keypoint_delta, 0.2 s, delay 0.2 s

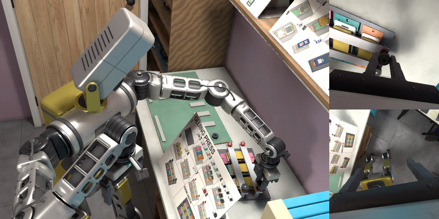R -71 792 581, 0 100 0, -60 0 -80, 110. L 439 1118 851, 0 100 0, 25 0 -97, 29. Base. Camera 1211, 3 66 75, 100 -5 0

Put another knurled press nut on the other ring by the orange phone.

L501504500497501511502501491
